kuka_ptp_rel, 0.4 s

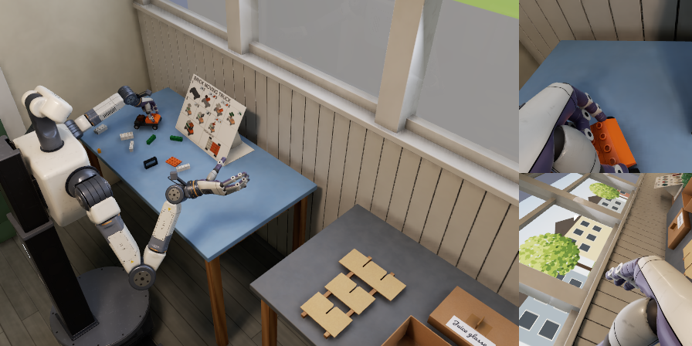R joints 1 28 22 137 -26 -52 140, 480 -470 367, 93 -1 36, -2 -100 1, 96, tips 15 -12 123, 21 106 124, 4 106 125, -13 107 122, -28 104 102. L joints 39 43 -20 79 33 -70 55, 681 435 58, 20 -26 -94, -76 -65 2, 37, tips 15 -11 124, 14 -83 125, 6 -43 69, -10 -40 61, -21 -39 55. Torso joints 578. Base. Camera -289 -1476 1410, 51 57 -65, 74 -67 -2

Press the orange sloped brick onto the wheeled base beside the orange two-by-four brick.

R: PTP_REL {A1 0.34, A2 -0.03, A3 -0.45, A4 -0.17, A5 -0.27, A6 -0.14, A7 -0.10}
L: PTP_REL {A1 -0.69, A2 -0.69, A3 -0.21, A4 -1.55, A5 -0.49, A6 1.85, A7 -0.27}
L: GRIP(22.5)
L: SET_middle({middle_x 1.0, middle_y 0.0, middle_z -3.6})
L: SET_ring({ring_x 0.1, ring_y -0.8, ring_z -3.4})
L: SET_little({little_x -1.1, little_y -1.4, little_z -1.9})
